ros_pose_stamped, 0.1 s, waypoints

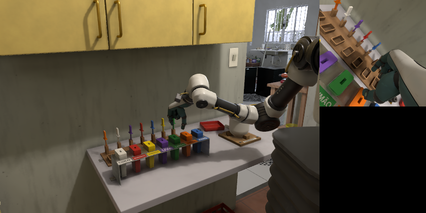R 414 -442 144, -2 -9 -100, 71 -70 5, 29, tips 15 16 125, 15 76 125, 6 43 75, -10 40 66, -21 39 60. Base. Camera 465 527 517, 2 -96 -28, -100 -1 -3
pose: {position: {x: 0.4137, y: -0.4419, z: 0.1435}, orientation: {x: 0.921, y: 0.386, z: -0.027, w: 0.038}}
gripper: {position: 0.0291}
thumb: {thumb_x: 0.0148, thumb_y: 0.0156, thumb_z: 0.1245}
index: {index_x: 0.0148, index_y: 0.0762, index_z: 0.1252}
middle: {middle_x: 0.0064, middle_y: 0.0432, middle_z: 0.0746}
ring: {ring_x: -0.0097, ring_y: 0.0402, ring_z: 0.0659}
little: {little_x: -0.0213, little_y: 0.0391, little_z: 0.0596}
base: {forward: 0.0000, left: 0.0000, turn_left: 0.000}

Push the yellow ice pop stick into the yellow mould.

pose: {position: {x: 0.4402, y: -0.4707, z: 0.1461}, orientation: {x: 0.850, y: 0.520, z: -0.038, w: 0.069}}
gripper: {position: 0.0176}
thumb: {thumb_x: 0.0148, thumb_y: 0.0240, thumb_z: 0.1245}
index: {index_x: 0.0148, index_y: 0.0695, index_z: 0.1252}
middle: {middle_x: 0.0061, middle_y: 0.0436, middle_z: 0.0754}
ring: {ring_x: -0.0098, ring_y: 0.0397, ring_z: 0.0654}
little: {little_x: -0.0210, little_y: 0.0391, little_z: 0.0595}
base: {forward: -0.0003, left: -0.0001, turn_left: 0.000}
